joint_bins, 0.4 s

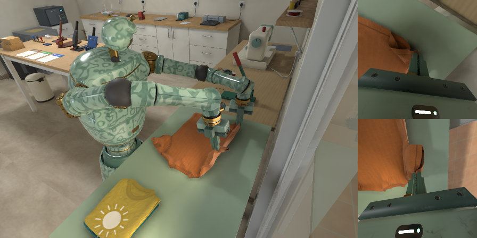R joints 130 5 -127 66 -82 78 -62, 648 -56 927, 18 0 -98, 98 0 18, 2. L joints 90 29 -66 63 111 -119 -9, 657 250 841, 2 -1 -100, 98 18 2, 3. Torso joints 204. Base. Camera 836 -614 1492, -43 68 -59, 86 51 -4

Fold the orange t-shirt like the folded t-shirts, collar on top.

128 128 128 128 128 128 128 1 126 129 138 125 103 147 88 0 128 128 128 128
